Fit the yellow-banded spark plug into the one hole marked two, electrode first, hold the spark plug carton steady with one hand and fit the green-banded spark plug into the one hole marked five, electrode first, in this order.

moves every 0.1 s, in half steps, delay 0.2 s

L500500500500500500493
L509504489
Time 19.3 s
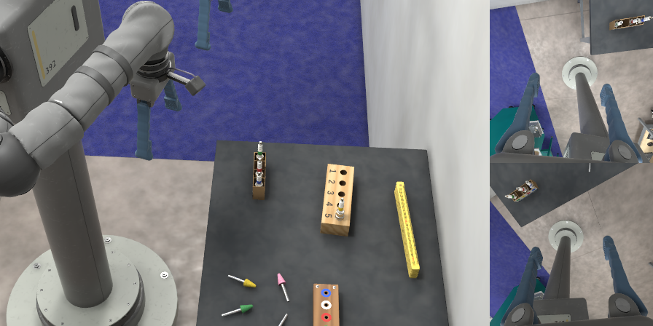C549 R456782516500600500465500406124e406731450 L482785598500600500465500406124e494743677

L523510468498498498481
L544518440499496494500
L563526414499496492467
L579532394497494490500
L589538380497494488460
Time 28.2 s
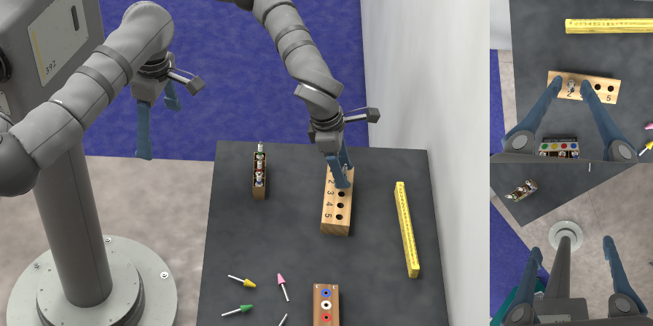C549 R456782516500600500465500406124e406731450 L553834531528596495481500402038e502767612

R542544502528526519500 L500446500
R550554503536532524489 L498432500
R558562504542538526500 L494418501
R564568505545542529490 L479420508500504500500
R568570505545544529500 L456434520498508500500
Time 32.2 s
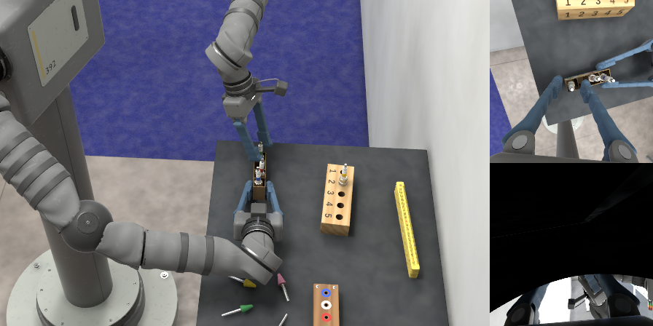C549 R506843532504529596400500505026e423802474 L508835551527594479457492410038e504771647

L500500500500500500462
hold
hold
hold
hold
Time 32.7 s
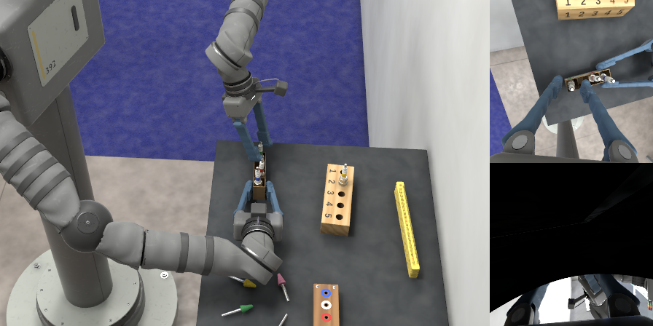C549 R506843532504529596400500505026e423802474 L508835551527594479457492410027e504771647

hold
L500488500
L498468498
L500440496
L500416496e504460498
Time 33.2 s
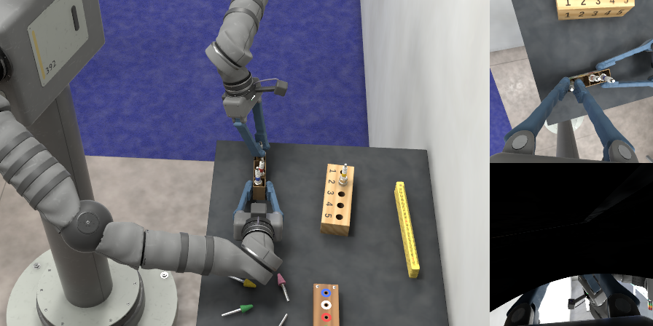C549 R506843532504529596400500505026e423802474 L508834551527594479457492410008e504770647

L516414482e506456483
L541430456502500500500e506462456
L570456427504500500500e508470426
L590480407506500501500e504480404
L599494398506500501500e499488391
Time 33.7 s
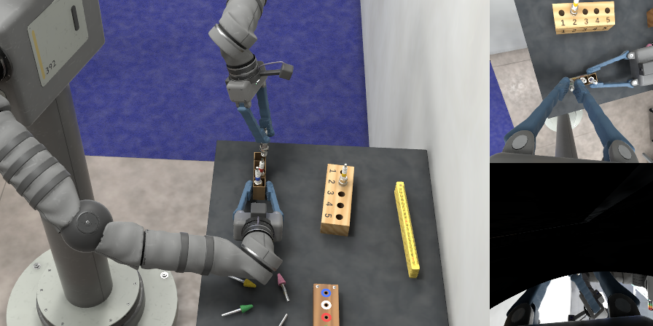C549 R506843532504529596400500505026e423802474 L511820547527594479457493410008e505763644

L601500396504500498500e494494385
L603502394504500496500e486496378
L603504394504500496500
L603506396504500496500
L599508400504500496500
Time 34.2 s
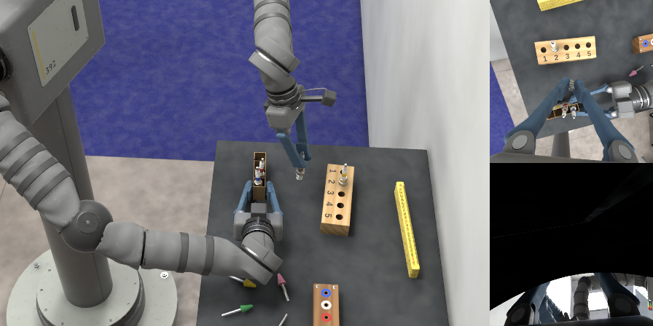C549 R506843532504529596400500505026e423802474 L533819524525595484457497410008e504760617

L585514414504500496500
L560528440
L536532465
L518528486
hold
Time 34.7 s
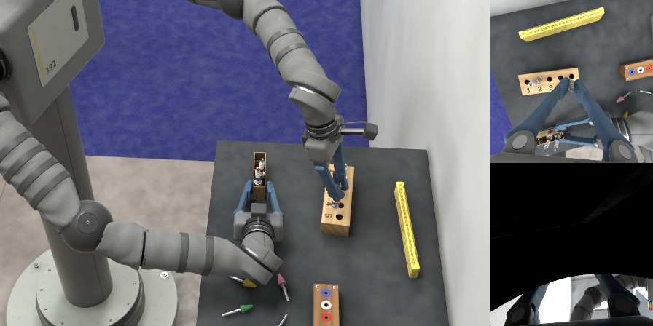C549 R506843532504529596400500505026e423802474 L547822509525596487457500410008e496759594

L502506498
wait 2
L500502500
L502504498500500498500
L502508498502500496500
L500512498
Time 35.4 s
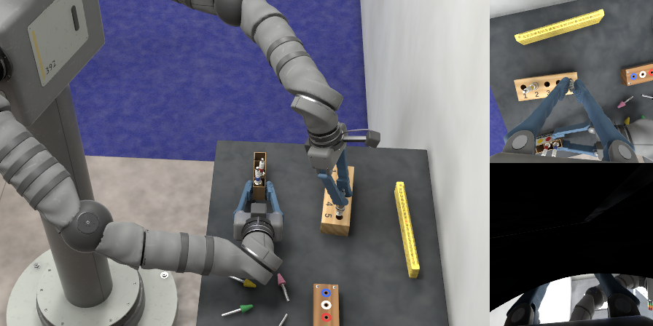C549 R506843532504529596400500505026e423802474 L549825508527595487457500410008e494761591

L500514500
L500514500
L500516500
L500516500
L500516500
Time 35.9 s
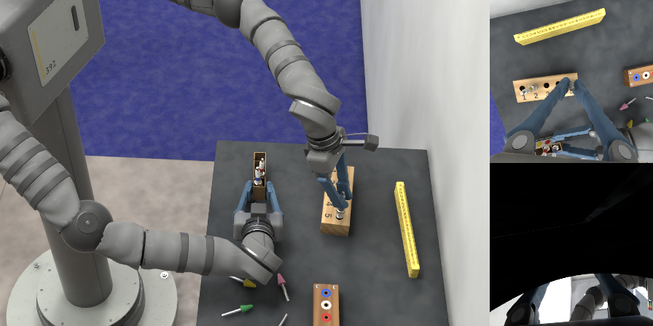C549 R506843532504529596400500505026e423802474 L549827507528595488457502410008e494762590

L500514500
L500514500
L500514500
L500516500
L500514500
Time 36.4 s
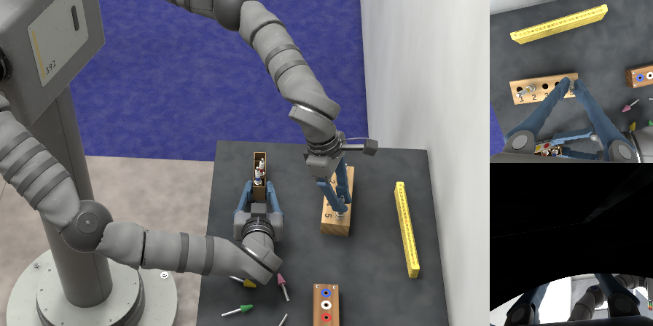C549 R506843532504529596400500505026e423802474 L549830507528595488457502410008e494764590

hold
hold
R500500500500500500530 L500506500500500500540
hold
hold
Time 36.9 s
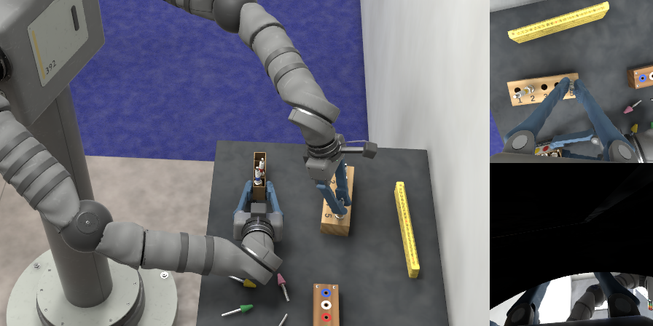C549 R506843532504529596400500505026e423802474 L549832507528595488457502410008e494765590

hold
hold
L500500500
L500498500
R499492488 L500482500
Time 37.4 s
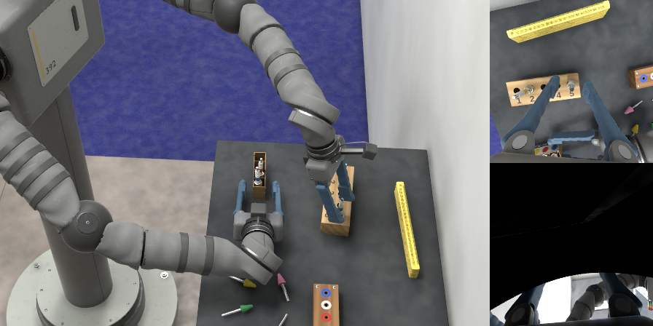C549 R506843532504529596400500505056e423802474 L549832507528595488457502410048e494765590

R499482472 L500462500500500500504
R497466447500500500503 L500430500
R497452429500500500540 L500406502500500500540e506452505
R498440421500500500540 L496390504500500500540
R498432421500500500540 L489386505500500500540
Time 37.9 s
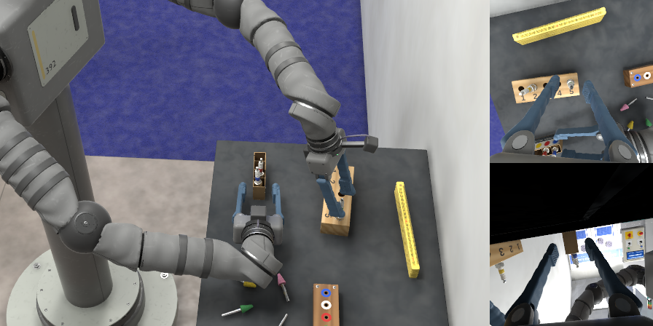C549 R506840527504529596400500505056e423800472 L549826507529595488457502410048e494763590

R498436438500500500540 L485402505500500502540
R497446451500500500531 L485422505500500502538
R499464472 L491450505
hold
hold
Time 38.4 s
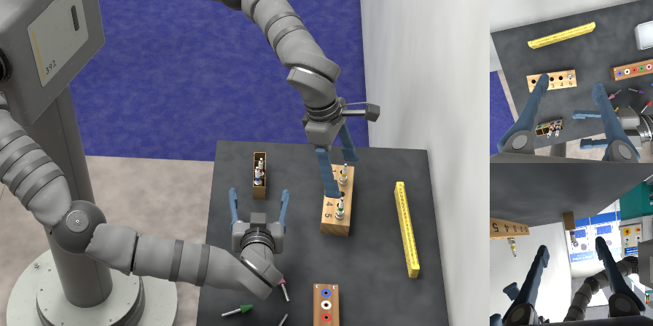C549 R506828514505529596400500505096e422792466 L547806508528595487457501410100e495751592

R500498498
hold
hold
hold
hold
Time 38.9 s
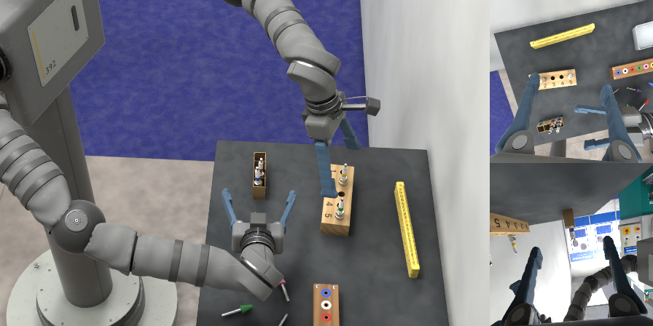C549 R506826512505529596400500505124e422791465 L547804509528595488457501410124e495749593

hold
hold
hold
hold
hold
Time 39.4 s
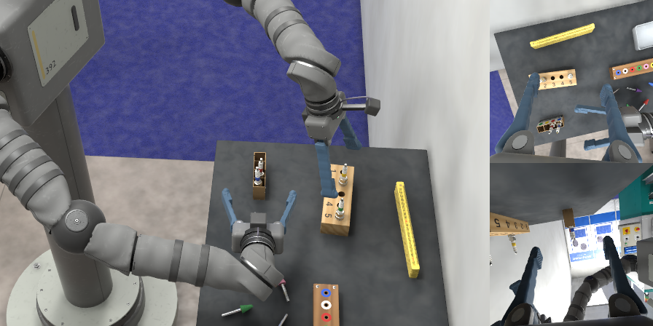C549 R506826512505529596400500505124e422791466 L547804509528595488457501410124e495749593

done
